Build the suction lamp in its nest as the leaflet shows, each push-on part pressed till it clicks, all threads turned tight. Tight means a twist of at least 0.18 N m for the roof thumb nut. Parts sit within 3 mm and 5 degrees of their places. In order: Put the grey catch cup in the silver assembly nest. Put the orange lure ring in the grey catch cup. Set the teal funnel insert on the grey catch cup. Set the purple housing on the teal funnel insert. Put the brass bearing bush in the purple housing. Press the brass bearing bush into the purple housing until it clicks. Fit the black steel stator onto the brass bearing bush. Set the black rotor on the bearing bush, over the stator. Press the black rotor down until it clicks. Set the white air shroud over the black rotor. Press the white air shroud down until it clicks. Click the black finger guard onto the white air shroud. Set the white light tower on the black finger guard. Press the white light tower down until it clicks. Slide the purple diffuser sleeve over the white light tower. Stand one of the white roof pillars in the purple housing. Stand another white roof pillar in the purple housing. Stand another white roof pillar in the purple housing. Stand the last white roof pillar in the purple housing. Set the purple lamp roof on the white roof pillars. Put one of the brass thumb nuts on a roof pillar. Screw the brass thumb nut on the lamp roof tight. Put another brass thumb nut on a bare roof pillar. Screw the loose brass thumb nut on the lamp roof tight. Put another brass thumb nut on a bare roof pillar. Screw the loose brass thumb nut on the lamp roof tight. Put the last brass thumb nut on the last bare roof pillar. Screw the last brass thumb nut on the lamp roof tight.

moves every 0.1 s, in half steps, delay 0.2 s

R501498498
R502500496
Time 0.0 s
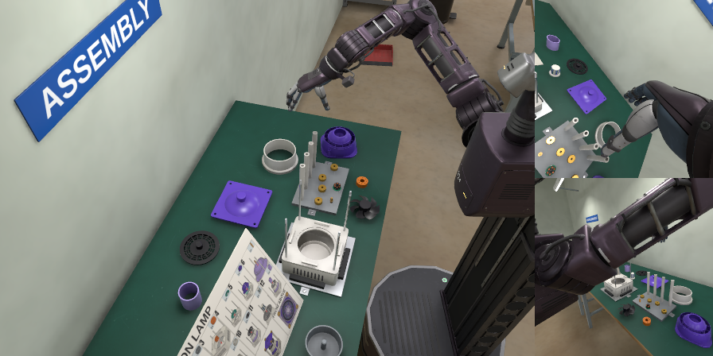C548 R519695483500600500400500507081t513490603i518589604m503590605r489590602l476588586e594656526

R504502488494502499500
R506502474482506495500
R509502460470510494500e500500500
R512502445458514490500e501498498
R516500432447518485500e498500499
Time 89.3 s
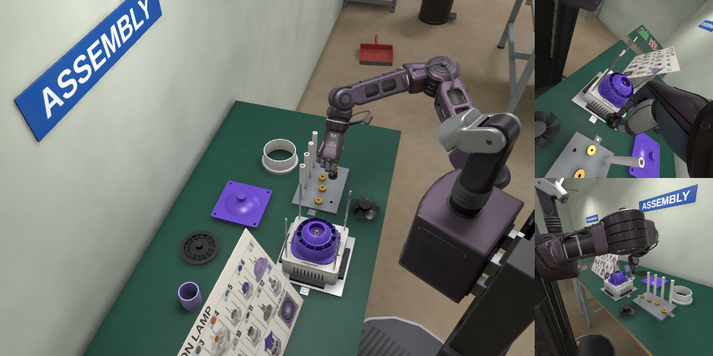C548 R534729455502600500464500407002t513528604i513549605m505537557r492535550l482534546e604677488

R467462405498490499500e436464472
R466472404498488499500e430474469
R467506410498490499500e429494471
R472542423498492499500e436514476
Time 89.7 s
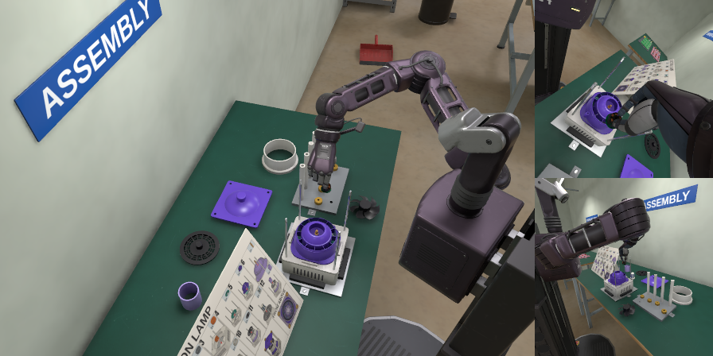C548 R527720435503600499471500404002t513528604i513549605m505537557r492535550l482534546e590670484

R482572451498494499500e451532486
R492586476t501503499i501497499e467540494
R498572490t501504498i501496498
R500548496i501495498m500500499r500501499l500500499
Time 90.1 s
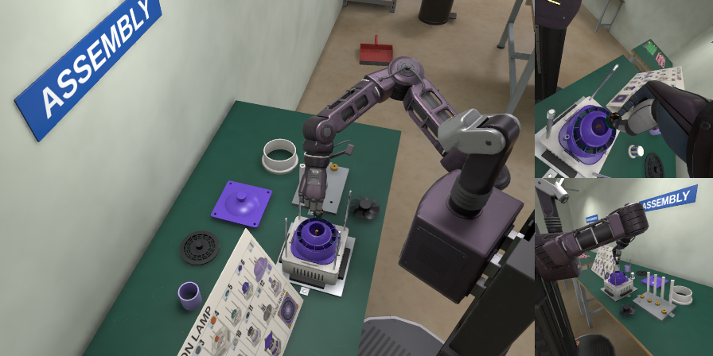C548 R521727419504600498478499403002t513528604i513549605m505537557r492535550l482534546e576672479

R501524498t500504499i500496499
Rt500503499i500498499
R499500497502500501500
R499498497m500500501r500499501l501500501
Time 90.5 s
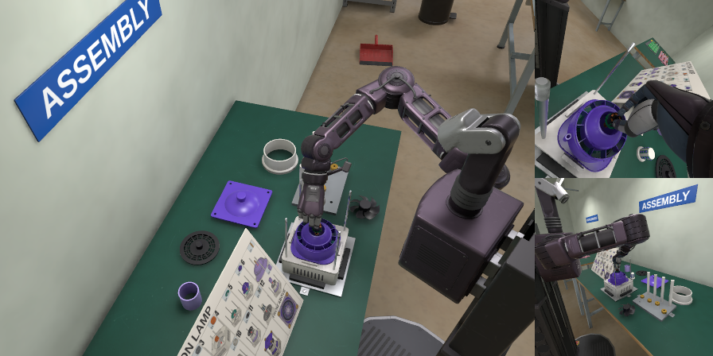C548 R521739418504600498478499403003t513528604i514548605m506537556r492535550l482534545e574678479

R499500497
R498506499
R498514499
R499514497498500499500
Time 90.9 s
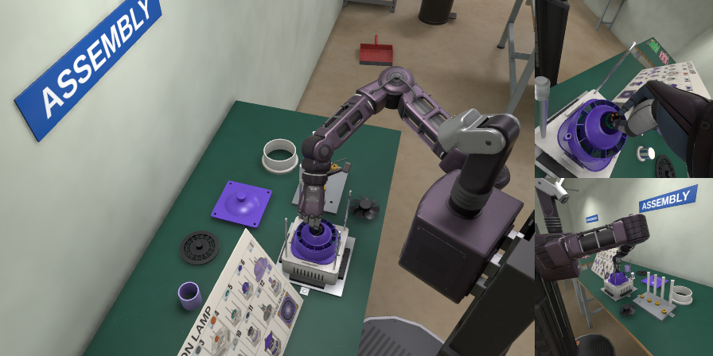C548 R521739418504600499478499402003t513528604i513549605m506537557r492535550l482534546e574678479

R501512498
R501510498500500500500
R499508497
R499506497
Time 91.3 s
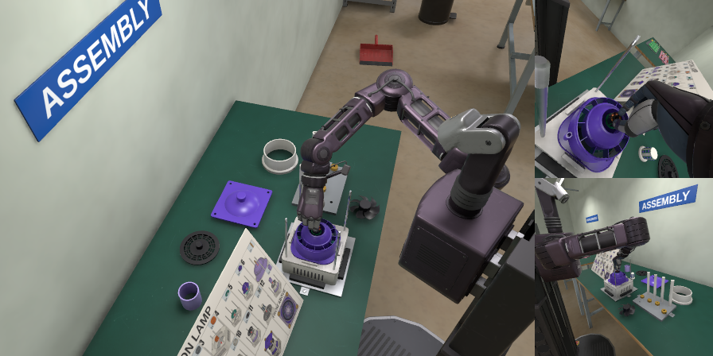C548 R520742419504600498478499402003t513528604i513549605m506537557r492534551l482534546e573680479

R499502497
hold
hold
R502506496
